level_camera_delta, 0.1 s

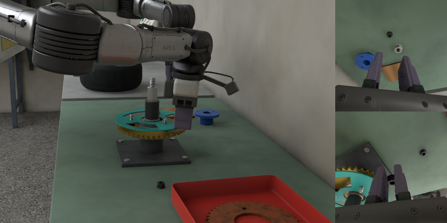R 42 295 981, -6 100 0, -8 0 -100, 14. L 33 256 1288, 0 100 0, -95 0 32, 30. Base. Camera 418, 1 27 96, 100 -3 0

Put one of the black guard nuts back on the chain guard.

R485471545500483501493 L500500500 B500500500
